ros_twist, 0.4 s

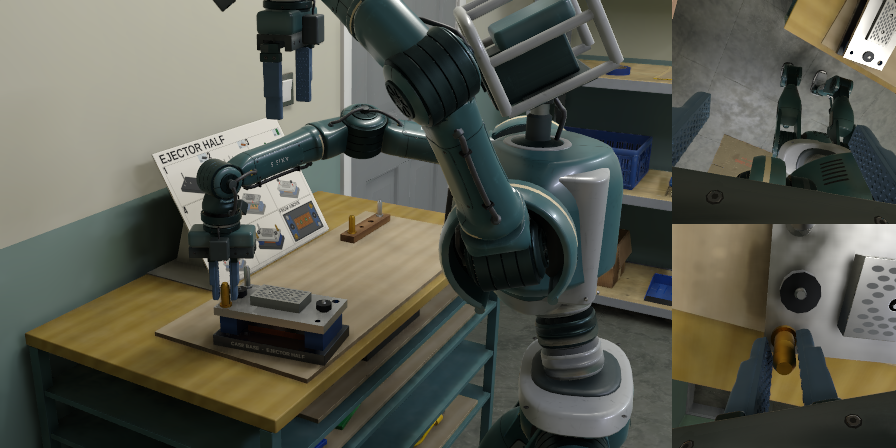R 544 36 108, 0 0 -100, -97 -25 0, 21. L 347 231 496, 0 0 -100, 0 -100 0, 110. Base. Camera -13 1266 713, 26 -91 -34, -96 -27 0

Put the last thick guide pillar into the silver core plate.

right_twist: {linear: {x: -0.001, y: -0.001, z: 0.009}, angular: {x: 0.00, y: 0.00, z: 0.00}}
right_gripper: {position: 0.027}
left_twist: {linear: {x: 0.000, y: 0.000, z: 0.000}, angular: {x: 0.00, y: 0.00, z: 0.00}}
left_gripper: {position: 0.110}
cmd_vel: {linear: {x: 0.000, y: 0.000}, angular: {z: 0.000}}
